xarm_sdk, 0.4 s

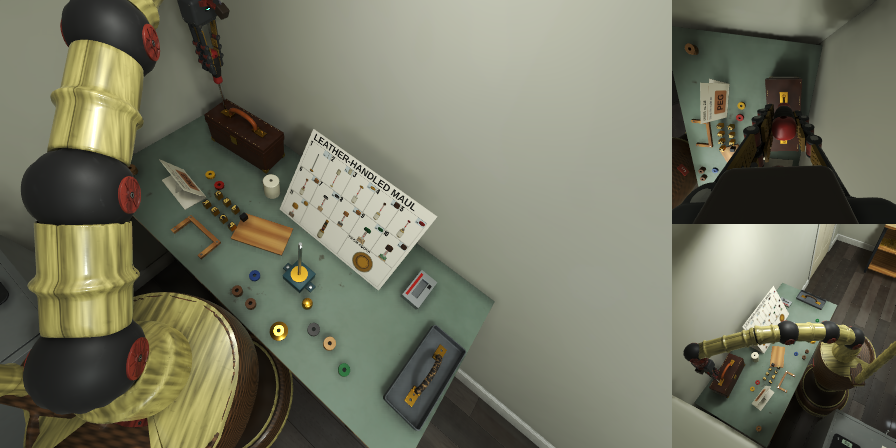R 830 185 305, 0 0 -100, 94 -33 0, 31. Base. Camera 54 -276 886, 50 0 -87, 20 -97 12
arm.set_servo_cartesian([830.1, 185.3, 305.2, -179.9, 0.0, 70.6])
arm.set_gripper_position(198)
base.move(0.0, 0.0, 0.0)

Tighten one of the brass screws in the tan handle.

arm.set_servo_cartesian([826.9, 185.4, 305.3, -179.9, -0.4, 124.3])
arm.set_gripper_position(138)
